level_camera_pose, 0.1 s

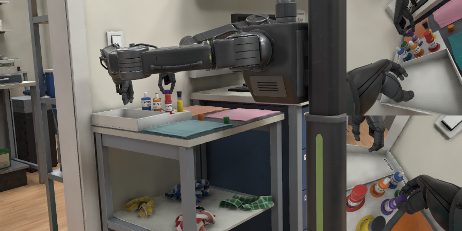R -33 182 1811, -2 100 1, -92 -2 39, 15, tips 12 25 105, 20 53 105, 5 52 105, -8 36 47, -18 35 43. L -183 197 1667, 0 100 0, -20 0 -98, 35, tips 13 -15 104, 20 -63 105, 5 -63 105, -8 -34 55, -18 -33 50. Base. Camera 1095, -1 15 99, 100 5 0
R492546703498600501408498539015t500500500i500500500m500500500r500500500l500500500 L454549667500600500480500402035t500500500i500500500m500500500r500500500l500500500 B500500500

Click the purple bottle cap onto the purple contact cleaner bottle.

R492547703498600501408498540001t502509497i499497499m500494498r500499501 Li500501500l501500499
